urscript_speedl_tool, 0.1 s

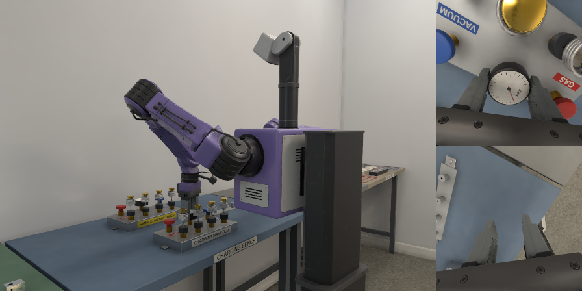R 257 224 1502, 0 100 0, 100 0 -9, 38. L -104 330 1180, 0 100 0, -36 0 -93, 57. Base. Camera 405, 0 6 100, 100 0 0

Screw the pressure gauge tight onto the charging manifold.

speedl(in_tool([0.000, 0.000, 0.000, 0.00, 0.00, 0.00]), a=5) # right
rq_move(151) # right
speedl(in_tool([0.000, 0.000, 0.000, -0.03, -0.01, 1.90]), a=5) # left
rq_move(118) # left
set_base([0.000, 0.000, 0.00])
